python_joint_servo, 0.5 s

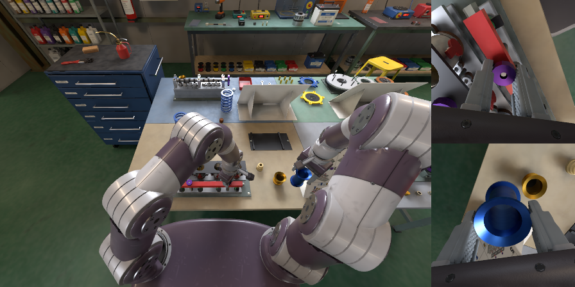R joints 31 6 27 113 0 35 23, 329 -353 1005, 0 1 -100, 81 58 0, 61. L joints -41 29 35 91 -1 25 94, 352 -60 886, 0 0 -100, -79 62 0, 26. Torso joints 738. Base. Head 0 52. Camera 18 -2 1606, 61 0 -79, 0 -100 0
right.servo_j([0.549, 0.108, 0.466, 1.968, 0.005, 0.603, 0.394])
right.gripper.move(0.061)
left.servo_j([-0.710, 0.500, 0.611, 1.588, -0.017, 0.441, 1.633])
left.gripper.move(0.026)
torso.move(0.738)
base.move(0.000, 0.000, 0.000)
head.move(-0.001, 0.908)

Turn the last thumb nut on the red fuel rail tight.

right.servo_j([0.548, 0.103, 0.466, 1.972, 0.005, 0.602, 0.395])
right.gripper.move(0.051)
left.servo_j([-0.706, 0.499, 0.612, 1.593, 0.004, 0.439, 0.505])
left.gripper.move(0.000)
head.move(0.001, 0.908)
